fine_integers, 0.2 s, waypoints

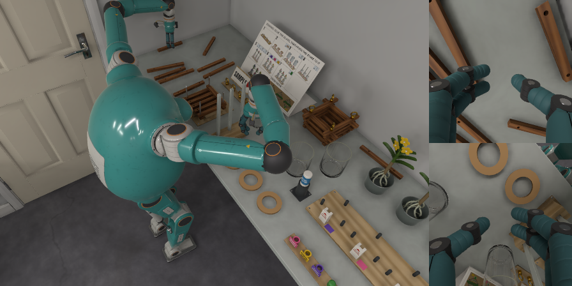R 351 -234 204, -1 -1 -100, -70 71 0, 25, tips 0 -22 146, 12 21 147, -12 20 146. L 417 591 99, -1 1 -100, 56 83 0, 26, tips 0 22 145, 12 -21 146, -12 -21 147. Base. Camera -240 -866 1178, 34 53 -78, 84 -54 1
35065,-23445,20428,11869,-28986,102,2550,0,-2190,14573,1152,2095,14666,-1151,2044,14624,41697,59130,9893,-9167,-29948,-49,2552,0,2200,14527,1151,-2062,14642,-1152,-2064,14661,0,0,0

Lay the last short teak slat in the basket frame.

35087,-23433,20438,11871,-28984,106,2518,0,-2131,14570,1152,2053,14657,-1151,2055,14619,41516,62076,9393,-4913,-30959,-215,2537,0,2210,14525,1152,-2016,14634,-1151,-2040,14655,0,3,0
